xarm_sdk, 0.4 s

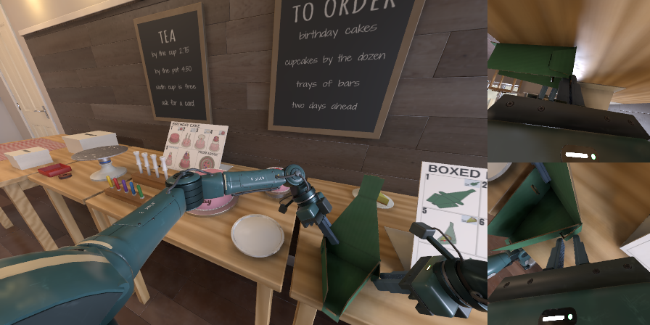R 479 -100 34, 28 50 -82, 88 -48 0, 18. L 529 12 55, -10 -69 -72, 99 -14 -1, 2. Base. Head 32 23. Camera 108 49 431, 78 49 -39, 53 -85 0
right.set_servo_cartesian([479.1, -99.8, 34.1, 179.7, -35.3, 61.3])
right.set_gripper_position(142)
left.set_servo_cartesian([529.4, 12.0, 55.0, -179.2, 44.2, 82.8])
left.set_gripper_position(13)
base.move(0.0, 0.0, 0.0)
head.move(31.8, 22.9)

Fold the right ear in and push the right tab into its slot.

right.set_servo_cartesian([481.0, -95.3, 34.5, 179.7, -35.3, 56.5])
left.set_servo_cartesian([529.4, 11.7, 54.9, -179.3, 44.3, 82.8])
left.set_gripper_position(36)
base.move(0.0, -0.1, 0.0)
